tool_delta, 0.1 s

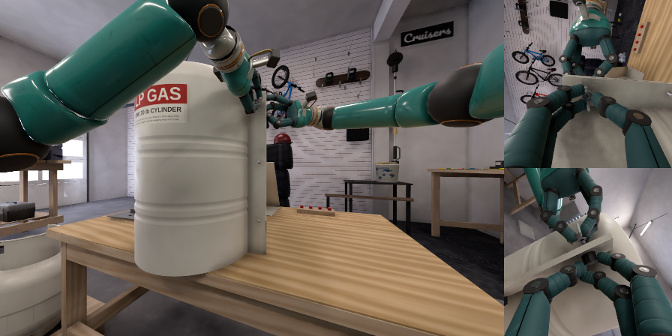R 31 -166 486, -96 -2 -28, -9 -92 38, 0, tips 0 -11 143, 12 19 147, -12 -6 140. L 7 -173 431, 31 12 94, 2 99 -14, 5, tips 0 13 146, 12 -12 147, -12 -8 147. Base. Head -9 0. Camera 857, 0 0 100, 100 0 0

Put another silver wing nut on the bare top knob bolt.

R501499501500500500499t500520490i500468484m500492496 L500500503500500500495t500495498i500503499m500502499 B500500500 E501500
